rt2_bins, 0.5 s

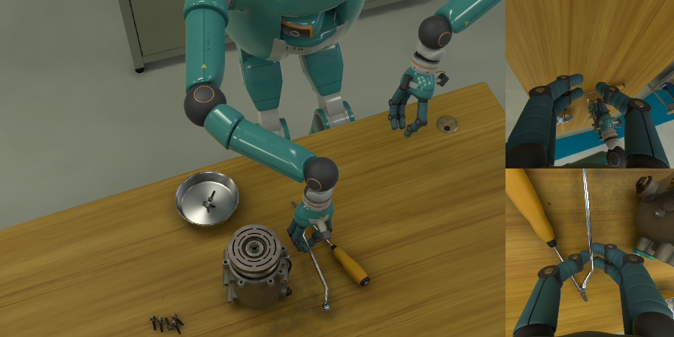R 656 -175 43, 10 -14 -99, 4 -99 14, 0, tips 0 -7 145, 12 10 147, -12 11 146. L 497 105 160, 34 -34 -88, 94 21 28, 18, tips 0 18 145, 12 -17 147, -12 -17 147. Camera 1522 -479 1729, -54 12 -83, 28 96 -4

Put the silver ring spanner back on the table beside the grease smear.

0 170 125 113 128 128 128 254 128 128 129 128 127 127 128 128 128 128 128 128 128 128 128 219 128 128 128 128 128 128 128 128 128
